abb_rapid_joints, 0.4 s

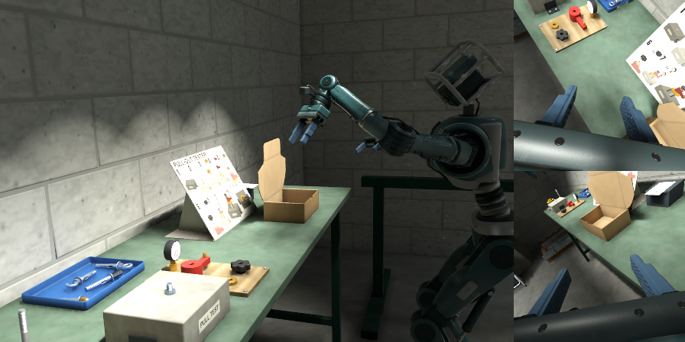R joints 20 57 2 116 -68 67 -27, 441 -221 202, 37 86 -35, 88 -44 -17, 84. L joints 110 57 -76 85 -122 110 61, 529 464 328, 38 50 -78, 75 -66 -5, 62. Torso joints 351. Base. Camera 40 1934 509, 39 -90 -18, -92 -39 -4
T_ROB_R: MoveAbsJ [19.6,57.3,1.9,115.8,-67.9,66.8,-27.2], vmax, fine, tool0;
T_ROB_R: g_MoveTo 84.0;
T_ROB_L: MoveAbsJ [110.0,57.1,-76.5,84.8,-122.1,110.3,60.9], vmax, fine, tool0;
T_ROB_L: g_MoveTo 62.0;
Set_torso [350.9];
Set_base [0.0,0.0,0.0];

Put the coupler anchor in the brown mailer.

T_ROB_R: MoveAbsJ [16.0,65.1,3.1,121.4,-78.5,61.3,-6.8], vmax, fine, tool0;
T_ROB_R: g_MoveTo 78.0;
T_ROB_L: MoveAbsJ [107.3,57.5,-76.1,82.9,-107.2,109.3,60.1], vmax, fine, tool0;
T_ROB_L: g_MoveTo 61.1;
Set_torso [352.0];
